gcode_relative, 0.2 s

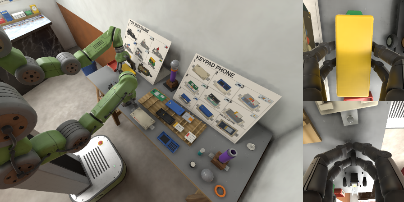R 439 -31 25, 0 31 -95, -100 1 0, 0, tips 18 -7 146, 18 6 146, -18 11 146, -18 -12 146. L 570 158 55, 0 -34 -94, -100 1 -1, 52, tips 18 34 146, 18 -34 146, -18 -34 146, -18 34 146. Base. Camera 255 -529 721, 35 47 -81, 79 -61 -1

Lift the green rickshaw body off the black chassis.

T2 G91 G1 X0.0 Y0.0 Z0.0 A0.0 B0.0 C0.0 S56.2
T2 M100 (thumb) 0.0 12.4 2.1
T2 M100 (index) 0.0 -16.8 3.5
T2 M100 (middle) 0.0 -16.8 3.5
T2 M100 (ring) 0.0 16.7 3.5
